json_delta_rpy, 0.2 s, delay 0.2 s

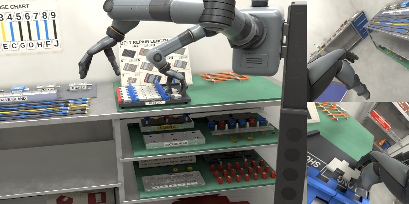R 461 -219 57, 0 -1 -100, -88 -47 0, 33, tips 16 22 123, 26 71 125, 6 71 125, -14 65 121. L 542 404 303, 0 0 -100, -92 -39 0, 96, tips 17 13 122, 29 -106 123, 6 -107 125, -18 -107 121. Base. Camera -87 1515 598, 35 -89 -31, -93 -35 -3

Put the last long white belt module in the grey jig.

{"right": {"grip": 0.41, "thumb": {"thumb_x": 0.0, "thumb_y": -3.1, "thumb_z": 0.1}, "index": {"index_x": 0.1, "index_y": 1.8, "index_z": -0.1}, "middle": {"middle_x": 0.0, "middle_y": 3.1, "middle_z": 0.0}, "ring": {"ring_x": 0.0, "ring_y": 1.1, "ring_z": 0.0}}}
